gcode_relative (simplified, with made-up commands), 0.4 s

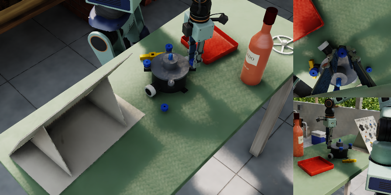R 416 -300 108, 1 0 -100, 70 -72 1, 25. Camera 590 -1219 992, -23 60 -77, 93 36 0

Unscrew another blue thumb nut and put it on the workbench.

G91 G1 X0.2 Y0.6 Z1.3 A-0.8 B0.1 C43.7 S19.5
